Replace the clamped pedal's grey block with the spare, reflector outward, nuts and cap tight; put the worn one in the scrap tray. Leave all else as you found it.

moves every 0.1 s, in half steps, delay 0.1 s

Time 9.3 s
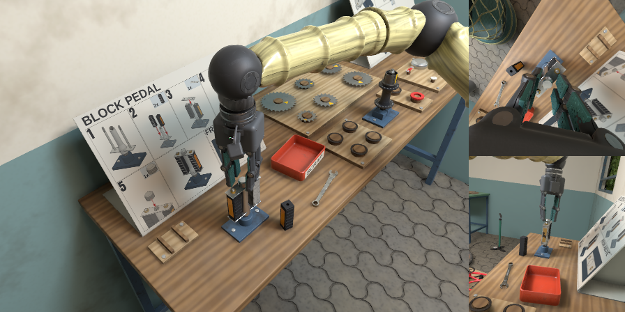C542 R499623376500600500412500547029e603578436

R498498499500604500500e505482496
R500498500502604501500
R500498500502604501500
R501498498500606500500
R499498497500604500500e505478491
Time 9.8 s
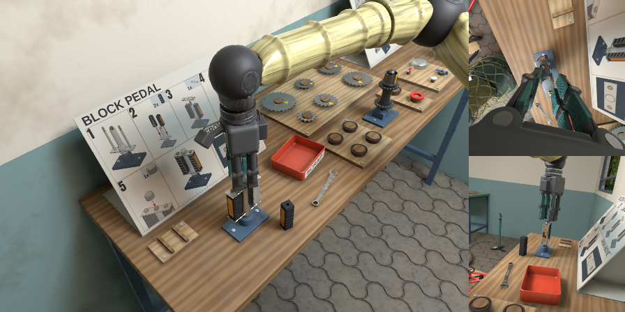C542 R499623376500600500489500599029e604572434

R498498499500606500500
R500498500502606501500
R501498498502604501500e508474491
R501498498500604500500
R500500500500606500500
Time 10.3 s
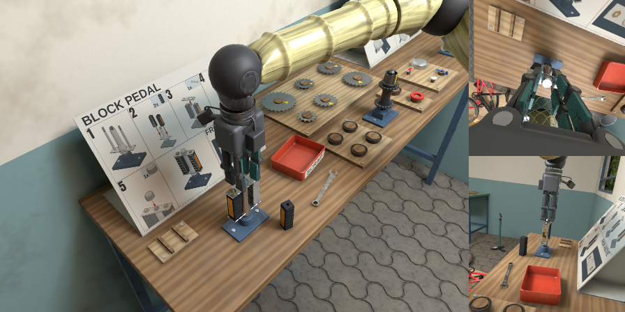C542 R499622375500600500576500565029e606565431

R500498500502606501500
R501498498502606501500e505472487
R499498497500608500500
R500502500500594500500
R500504500500574500500
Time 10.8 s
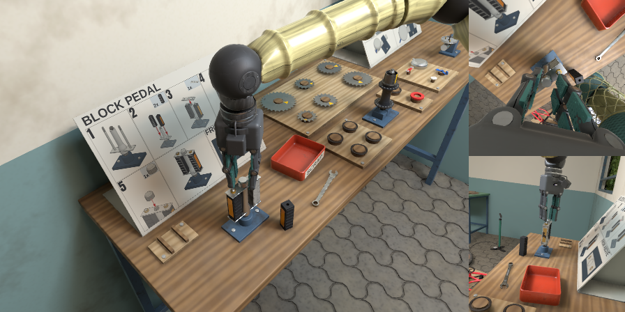C542 R499622375500600500596500472029e607557428

R501502498500544500500
R500502500500518500500
R500502500
hold
R499498497500498500485
